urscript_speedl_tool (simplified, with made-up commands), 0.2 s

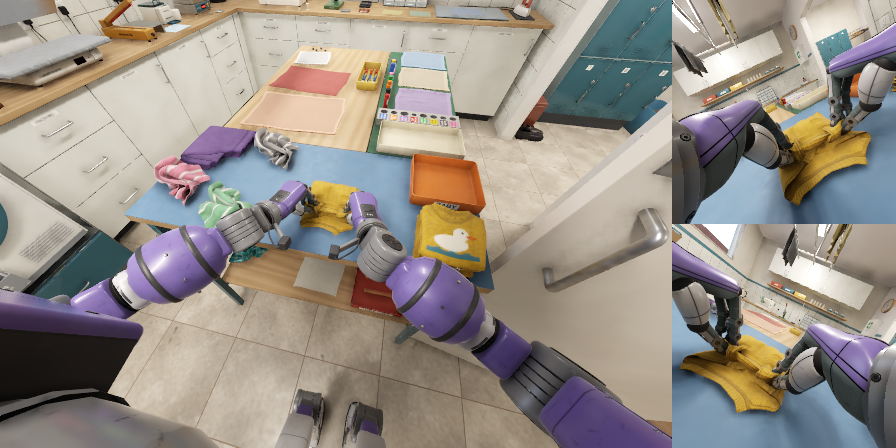R 38 463 384, -17 83 53, 4 -53 85, 0, tips 16 35 126, 25 48 125, 3 51 127, -13 47 121. L -67 460 406, 37 83 41, -31 53 -79, 2, tips 15 -37 125, 21 -53 126, 4 -54 126, -13 -47 121. Base. Camera 501, 0 80 60, 100 0 0

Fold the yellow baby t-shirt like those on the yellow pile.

right: speedl(in_tool([0.009, 0.021, 0.015, 0.00, 0.00, 0.00]), a=5)
right: rq_move(255)
right: set_thumb([0.000, 0.000, 0.000])
right: set_index([0.000, 0.000, 0.000])
right: set_middle([0.000, 0.000, 0.000])
right: set_ring([0.000, 0.000, 0.000])
left: speedl(in_tool([-0.020, -0.016, 0.006, 0.00, 0.00, 0.00]), a=5)
left: rq_move(255)
left: set_thumb([0.000, 0.000, 0.000])
left: set_index([0.000, 0.000, 0.000])
left: set_middle([0.000, 0.000, 0.000])
left: set_ring([0.000, 0.000, 0.000])
set_base([-0.025, -0.017, 0.00])
